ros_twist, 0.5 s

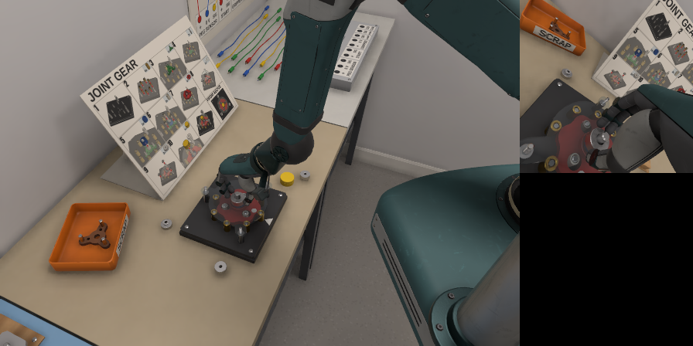R 390 363 78, 2 0 -100, 68 73 2, 32, tips 15 24 124, 24 70 125, 7 71 125. Base. Camera -177 401 733, 69 -11 -72, -15 -99 1

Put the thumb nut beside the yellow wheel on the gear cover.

twist: {linear: {x: 0.036, y: -0.060, z: 0.078}, angular: {x: 0.00, y: 0.01, z: -0.15}}
gripper: {position: 0.039}
thumb: {thumb_x: 0.000, thumb_y: -0.003, thumb_z: 0.000}
index: {index_x: 0.000, index_y: 0.003, index_z: 0.000}
middle: {middle_x: 0.000, middle_y: 0.000, middle_z: 0.000}
cmd_vel: {linear: {x: 0.000, y: 0.000}, angular: {z: 0.000}}
